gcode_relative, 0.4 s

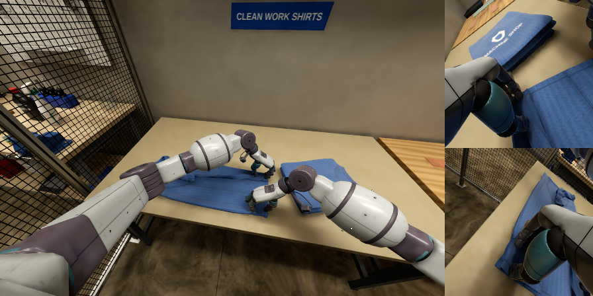R 526 -98 24, 0 0 -100, -4 100 0, 36, tips 21 29 154, 30 86 155, 6 86 154. L 717 -105 28, 0 1 -100, -4 100 1, 36, tips 22 -30 153, 30 -86 154, 5 -86 154. Base. Head 10 42. Camera 180 15 681, 73 13 -67, 17 -98 0

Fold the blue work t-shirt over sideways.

T1 G91 G1 X0.0 Y0.0 Z0.0 A0.0 B0.0 C0.0 S38.4
T1 M100 (index) 0.0 1.1 -0.2
T1 M100 (middle) -1.0 1.8 0.8
T2 G91 G1 X-0.8 Y0.0 Z-3.0 A0.0 B0.0 C0.0 S38.0
T2 M100 (thumb) -0.9 0.9 -0.1
